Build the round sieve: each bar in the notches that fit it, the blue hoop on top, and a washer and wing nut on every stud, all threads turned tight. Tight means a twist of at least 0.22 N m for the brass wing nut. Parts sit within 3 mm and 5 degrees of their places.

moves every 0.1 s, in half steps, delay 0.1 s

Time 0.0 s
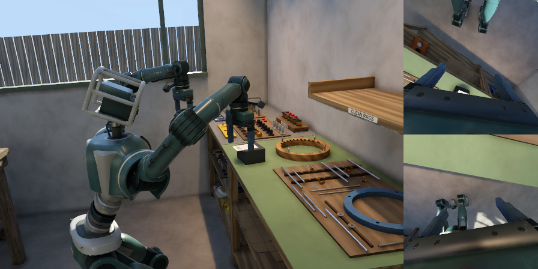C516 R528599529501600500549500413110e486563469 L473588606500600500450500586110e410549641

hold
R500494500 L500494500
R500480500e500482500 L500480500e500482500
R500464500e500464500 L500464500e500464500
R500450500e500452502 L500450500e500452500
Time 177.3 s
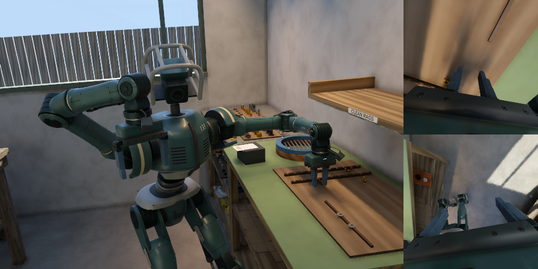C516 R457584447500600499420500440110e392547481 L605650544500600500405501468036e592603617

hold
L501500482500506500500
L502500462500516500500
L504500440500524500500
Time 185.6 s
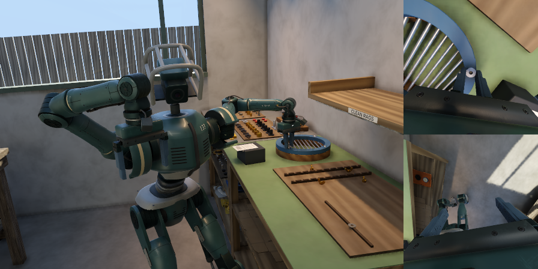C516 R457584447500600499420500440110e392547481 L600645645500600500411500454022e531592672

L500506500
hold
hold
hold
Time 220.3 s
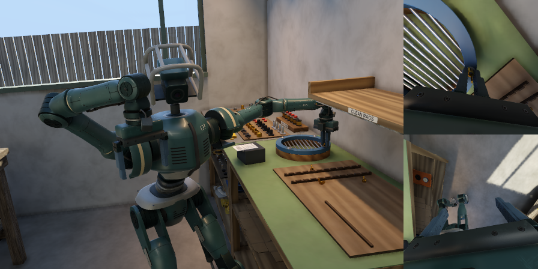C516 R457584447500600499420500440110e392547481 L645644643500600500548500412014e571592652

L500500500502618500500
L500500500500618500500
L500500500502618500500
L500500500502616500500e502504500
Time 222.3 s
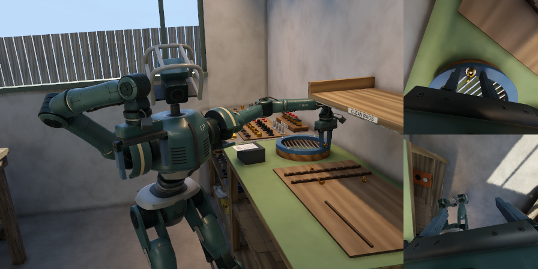C516 R457584447500600499420500440110e392547481 L645644643500600500417500444046e571593652

L500500500500382498500
L500500500498380498500
L500500500498382500500e500504500
L500500500498382500500
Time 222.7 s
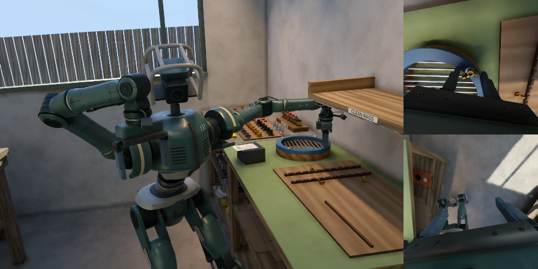C516 R457584447500600499420500440110e392547481 L645644643501600500487500401046e571592652

L500500500500384500500
L500500500500382500500
L500500500498382500500
L500500500498390500460e502502500
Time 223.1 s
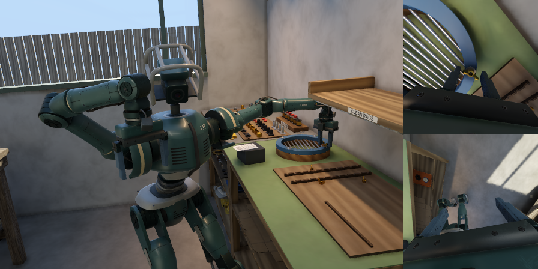C516 R457584447500600499420500440110e392547481 L645644643500600500565500424046e571592652

L500500500500430500460
L500500498500472500460
L500500500
L500500500500508500500
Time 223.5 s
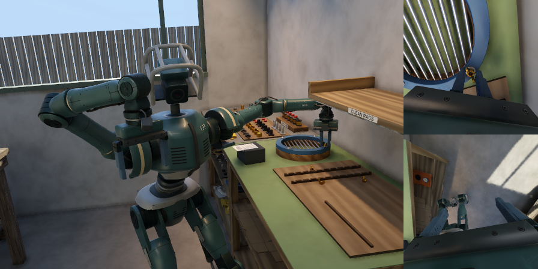C516 R457584447500600499420500440110e392547481 L645644642500600500590500457019e571593652

L500500500500548500500
L500500500500590500500
L500500500502612500500
L500500500502618500500
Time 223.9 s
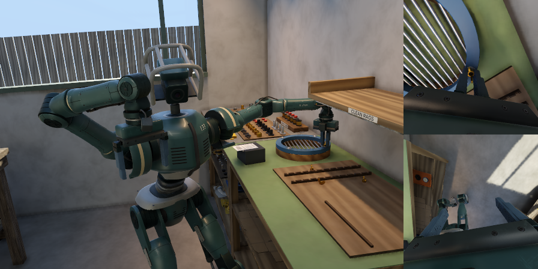C516 R457584447500600499420500440110e392547481 L645644643500600500565500424014e571592652

L500500500502616500500e502504500
L500500500500618500500
L500500500502620500500
L500500500502618500500
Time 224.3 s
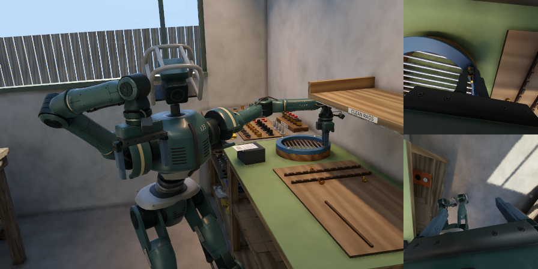C516 R457584447500600499420500440110e392548481 L645644643500600500487500401014e571593652

L500500500502618500500e504504500
L500500500502618500500
L500500498502618500500
L500500498502618500500
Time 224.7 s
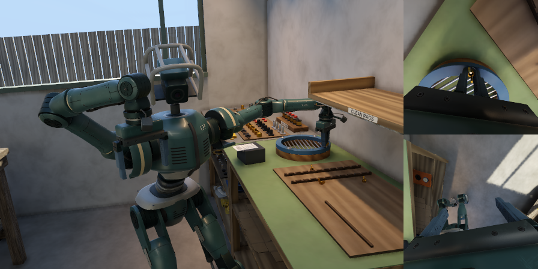C516 R457584447500600499420500440110e392547481 L645644643500600500418500443014e571593652

L500500498500616500500
L500500498500610500500e504508500
L500500498500572500500
hold
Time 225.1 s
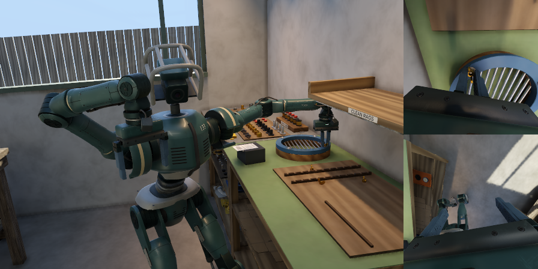C516 R457584447500600499420500440110e392547481 L645644643501600500402500518014e571593652

hold
hold
L500500498500454500532
L500500498500408500500
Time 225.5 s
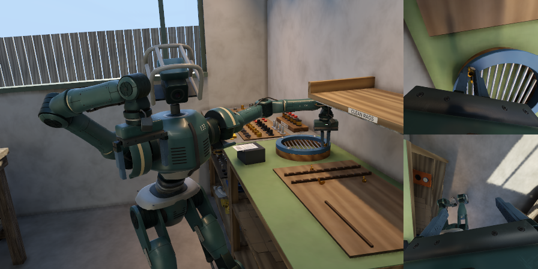C516 R457584447500600499420500440110e392547481 L645644643500600500402500522015e571593652

L500500500500382500500
L500500502498382500500
L500500502498382500500
L500500500498384500500e502504500
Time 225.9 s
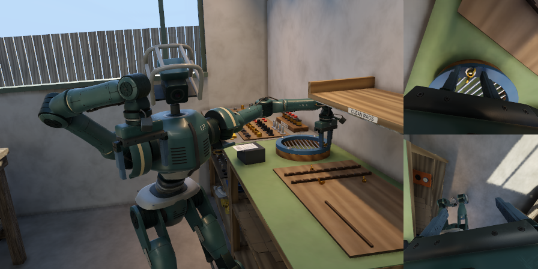C516 R457584447500600499420500440110e392547481 L645644643500600500417500444046e571593652

L500500500500382500500
L500500500500382500500
L500500500500382500500
L500500500498384498500
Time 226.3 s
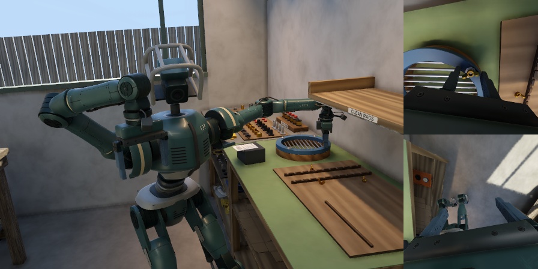C516 R457584447500600499420500440110e392547481 L645644643500600500486500401046e571593652

L500500500498382498500
L500500500500382500500e500504500
L500500500500382500500
L500500500498392500460
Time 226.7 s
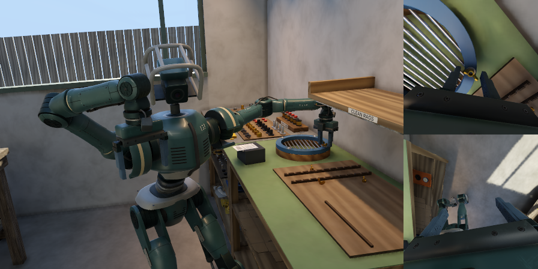C516 R457584447500600499420500440110e392547481 L645644642500600500564500423046e571592652

L500500502498430500460
L500500500500472500460
L500500498500496500463
L500500500500508500500
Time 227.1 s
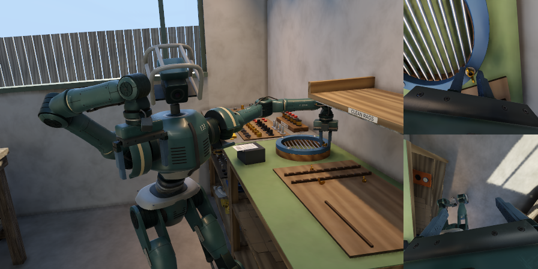C516 R457584447500600499420500440110e392547481 L645644643500600500590500456024e571592652

L500500502500546500500
L500500500502590500500
L500500500502614500500e502504500
L500500500502618500500
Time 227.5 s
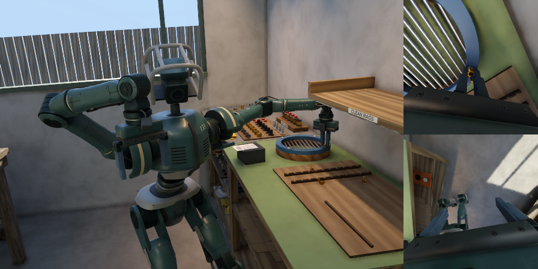C516 R457584447500600499420500440110e392547481 L645644643500600500564500423014e571592652

L500500500502616500500
L500500500502616500500
L500500500502618500500
L500500500502620500500e504506500
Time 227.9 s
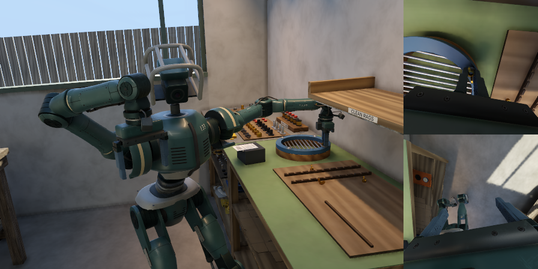C516 R457584447500600499420500440110e392547481 L645644643500600500487500401014e571592652

L500500500502620500500
L500500500502616500500
L500500500502616500500
L500500500502618500500
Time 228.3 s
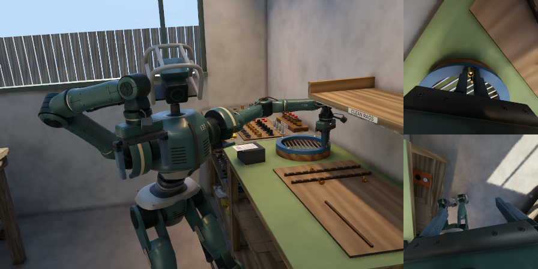C516 R457584447500600499420500440110e392547481 L645644643500600500417500444014e571593652

L500500500502618500500
L500500498502610500500e504508500
L500500498500572500500
hold
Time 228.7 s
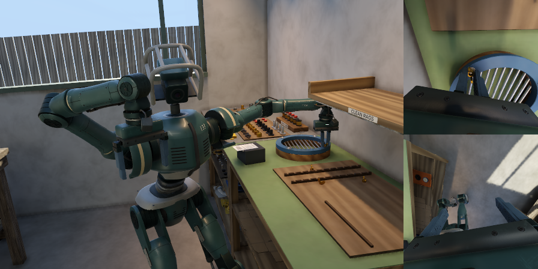C516 R457584447500600499420500440110e392547481 L645645643500600501402500519014e571593652

hold
L500500500500500500500
L500500500500492500532
L500500500500454500500
L500500500498412500500
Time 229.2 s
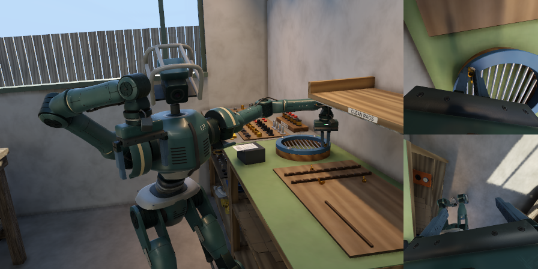C516 R457584447500600499420500440110e392547481 L645645643500600500403500523018e571593652

L500500500498388500500
L500500500498384500500
L500500500500382500500
L500498500500382500500e502506500
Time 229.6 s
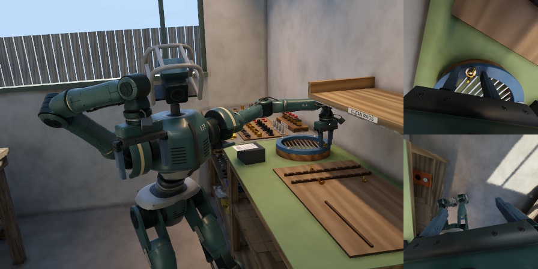C516 R457584447500600499420500440110e392547481 L645645642500600500411500454046e571593652

L500498500500384500500
L500500500498384500500
L500502500498382500500
L500500500500382500500
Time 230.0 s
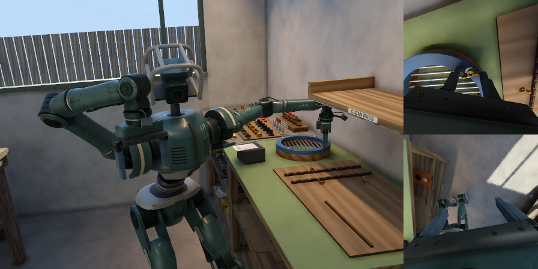C516 R457584447500600499420500440110e392547481 L645644643500600500475500403046e571593652

L500500500500384500500
L500500500500384500500
L500500500500382500500e500504500
L500500500500390500460
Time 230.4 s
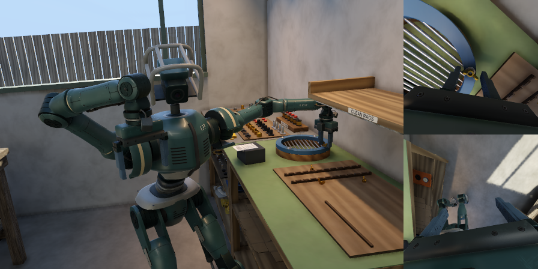C516 R457584447500600499420500440110e392547481 L645644643500600500554500416046e571592652

L500500500500430498460
L500500500500472500460
L500498500500496500467
L500500500500508500500
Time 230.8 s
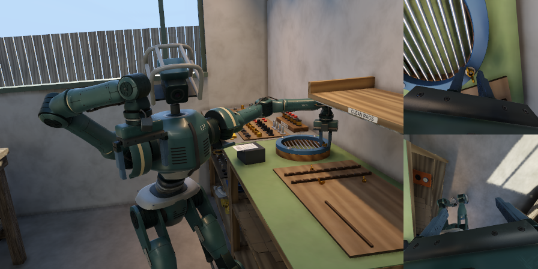C516 R457584447500600499420500440110e392547481 L645644643500600501589500455025e571593652

L500500500500548500500
L500500500500590500500
L500500500500614500500
L500500500500618500500
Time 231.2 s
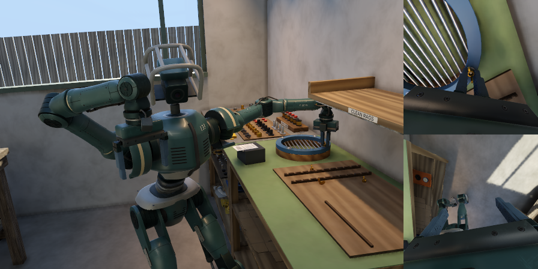C516 R457584447500600499420500440110e392547481 L645644643500600500571500430014e571592652

L500500500500618500500e502504500
L500500500502618500500
L500500500502616500500
L500500500502618500500
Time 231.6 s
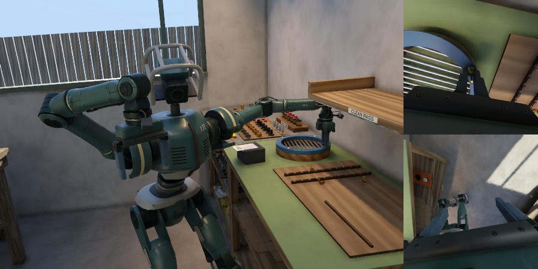C516 R457584447500600499420500440110e392547481 L645644643500600500496500400014e571593652

L500500500502618500500e502504500
L500500500502620500500
L500500500502618500500
L500500500502618500500
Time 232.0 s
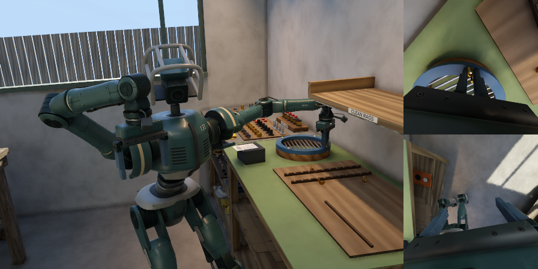C516 R457584447500600499420500440110e392547481 L645644643500600500423500436014e571593652

L500500500502618500500
L500500500500610500500e502504500
L500500500500570500500
L500500500500530500500
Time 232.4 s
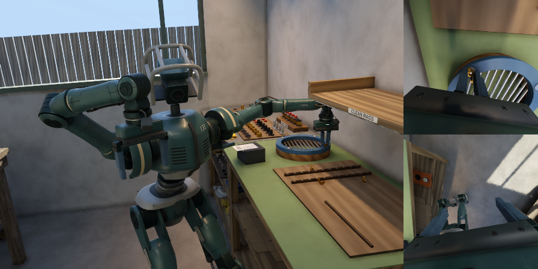C516 R457584447500600499420500440110e392547481 L645644643500600500401500512014e571593652

hold
hold
L500500500500452500532
L500500500500406500500
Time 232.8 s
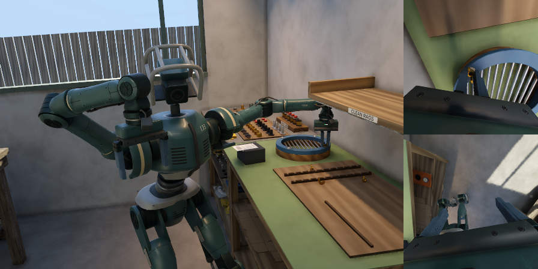C516 R457584447500600499420500440110e392547481 L645645643500600500403500526014e571593652

L500500500500384500500
L500500500498382500500e502502500
L500500500498382500500
L500500500500384500500
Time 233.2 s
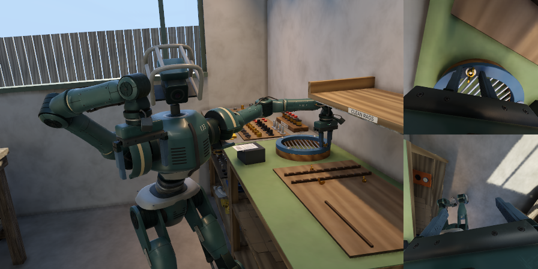C516 R457584447500600499420500440110e392547481 L645644643500600500411500454043e571593652

L500500500500382500500
L500500500500384498500e500502502
L500500500498382498500
L500500500498382500500
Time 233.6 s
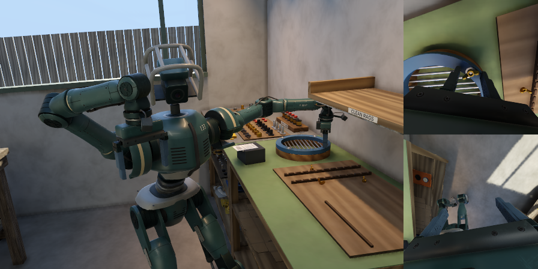C516 R457584447500600499420500440110e392547481 L645644643500600501474501403046e571592652

L500500500498382500500
L500502498500384500500e500504500
L500502500500384500500
L500500500498390500460
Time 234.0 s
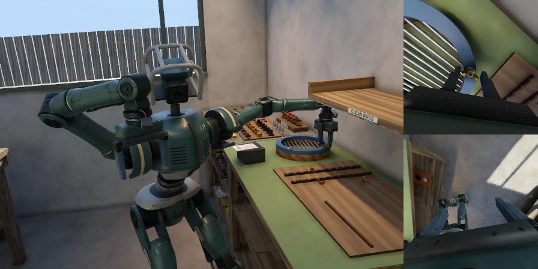C516 R457584447500600499420500440110e392547481 L645645643500600500554500416046e571592652

L500500500498428500460
L500500500500472500460
hold
L500500500500508500500
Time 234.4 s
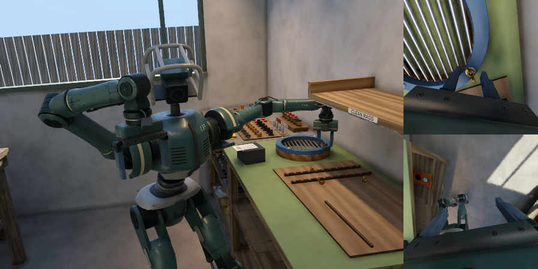C516 R457584447500600499420500440110e392547481 L645645643500600500589500455046e571592652

L500500500500540500500
L500500500500578500460
L500500500502598500467
L500500500502604500500e502504500
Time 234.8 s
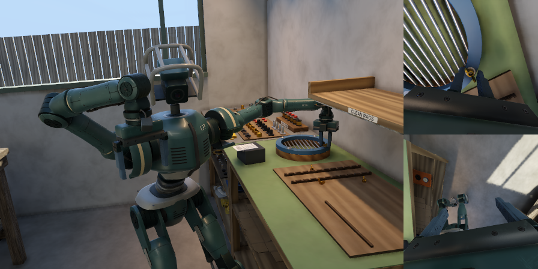C516 R457584447500600499420500440110e392547481 L645645643500600500573500432024e571592652

L500500500500602500500
L500500500500602500500
L500500500500604500500
L500500500502604500500
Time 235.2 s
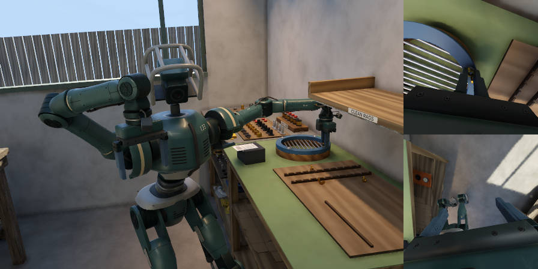C516 R457584447500600499420500440110e392547481 L645645643500600500509500400014e571593652

L500500500502604500500e504506500
L500500500502602500500
L500500500500602500500
L500500500500604500500
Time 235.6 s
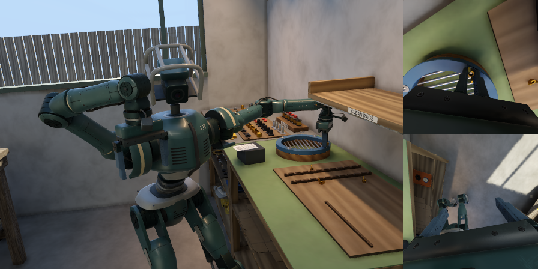C516 R457584447500600499420500440110e392547481 L645645643500600500440500420014e571593652

L500500498502604500500
L500500498502600500500
L500500498502588500500
L500500498500572500500
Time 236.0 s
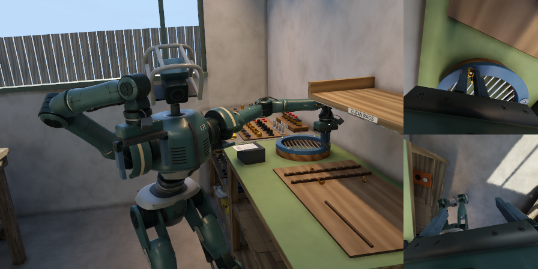C516 R457584447500600499420500440110e392547481 L645645643500600500402501480014e571593652

L500500498500560500500e504508500
L500500498500550500500
L500500498500530500500
L500500498500512500500
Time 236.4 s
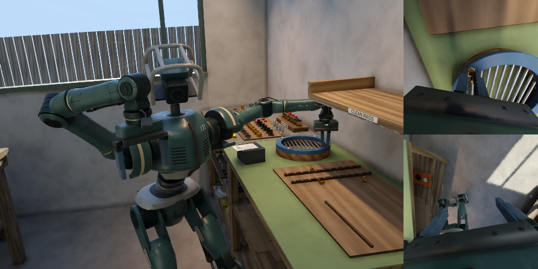C516 R457584447500600499420500440110e392547481 L645645643501600500403500524014e571593652

hold
hold
L500500498500514500500
L500500498500526500500
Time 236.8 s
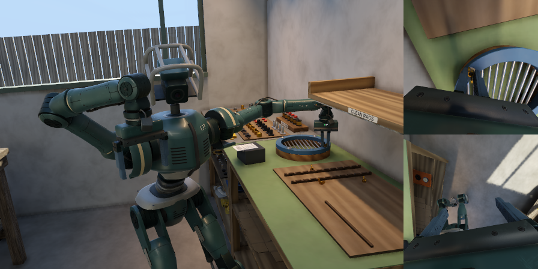C516 R457584447500600499420500440110e392547481 L645645643501600500404500529014e571593652

L500500500500532500500
L500500500500532500500
L500500500500522500500
hold
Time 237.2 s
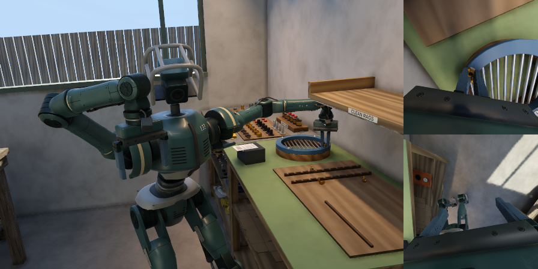C516 R457584447500600499420500440110e392547481 L645645643500600500412500547014e571593652

hold
L500500498500502500514
hold
hold
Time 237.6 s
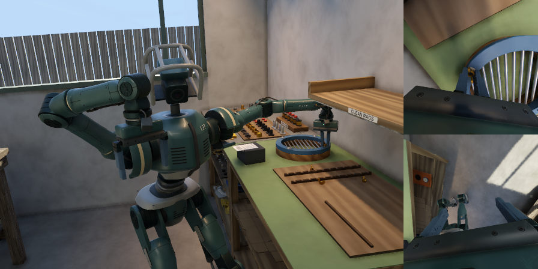C516 R457584447500600499420500440110e392547481 L645645643500600500413500550019e571593652

hold
hold
hold
L498478502
L494458502
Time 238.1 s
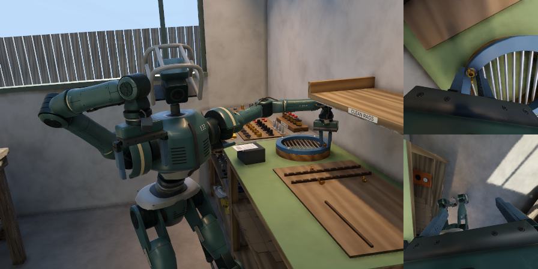C516 R457584447500600499420500440110e392547481 L645645643500600500414500551028e571593652

L472454508500498500500
L449466513500496500500
L421488519500496500500e431482554
L403512518500496500500e410488562
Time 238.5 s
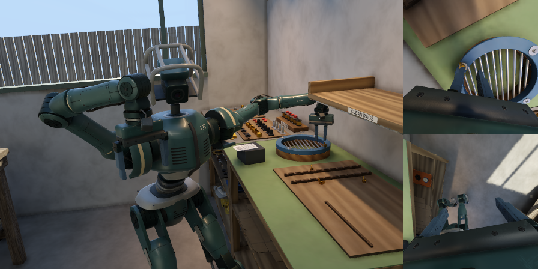C516 R457584447500600499420500440110e392547481 L638636644501600500413501549028e566591656

L393524513500494500500e403490558
L390524503498494502500e405492548
L393514487498494502500e408492538
L398508466500494502500e422494527
